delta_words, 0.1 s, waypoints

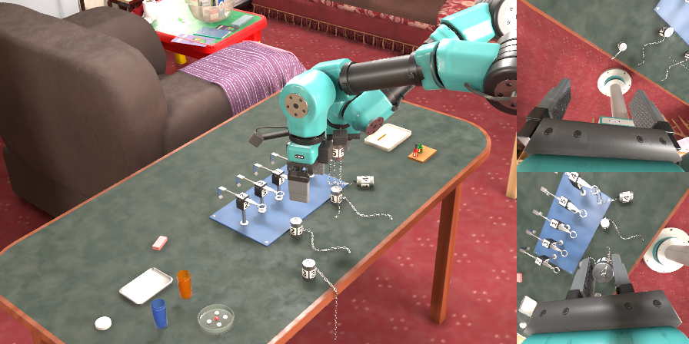R 149 894 1510, 0 90 43, 100 0 -2, 29. L 63 817 1233, 0 100 0, 35 0 94, 94. Camera 1140, -2 54 84, 100 4 0

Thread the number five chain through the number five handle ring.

R left 15 up 36 away 29 tipaway 0 close 5 L right 0
